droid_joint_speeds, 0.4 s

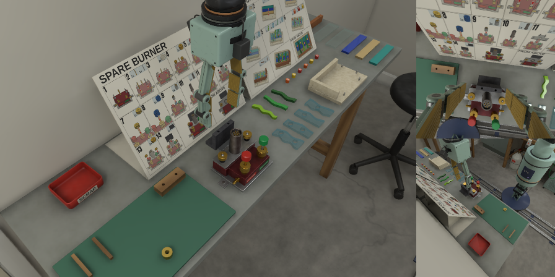R joints 15 39 93 1 48 -16, 823 -209 176, -1 2 -100, 0 -100 -2, 94. Torso joints 147. Camera 408 293 753, 46 -51 -73, -74 -67 0

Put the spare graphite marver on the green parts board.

[0.01, 0.01, -0.01, 0.00, 0.00, -0.01, 0.47, 0.000]
